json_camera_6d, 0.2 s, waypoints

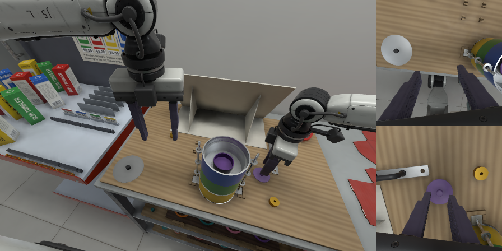R 261 139 514, 0 71 71, -50 61 -61, 32. L -73 22 394, 1 71 71, 100 0 -1, 66. Base. Head 13 45. Camera 530, 0 -71 -71
{"right": {"position": [0.261, 0.139, 0.514], "rotation": [0.865, 0.356, -0.354, -0.502, 0.612, -0.611], "gripper": 0.032}, "left": {"position": [-0.073, 0.022, 0.394], "rotation": [0.005, -0.706, 0.708, 1.000, -0.001, -0.007], "gripper": 0.066}, "base": [0.000, 0.000, 0.000], "head": [0.220, 0.785]}

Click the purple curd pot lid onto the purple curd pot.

{"right": {"position": [0.262, 0.139, 0.514], "rotation": [0.865, 0.355, -0.354, -0.502, 0.612, -0.611], "gripper": 0.032}, "left": {"position": [-0.125, 0.025, 0.411], "rotation": [0.004, -0.706, 0.708, 1.000, 0.004, -0.001], "gripper": 0.066}, "base": [0.000, 0.000, 0.000], "head": [0.219, 0.785]}
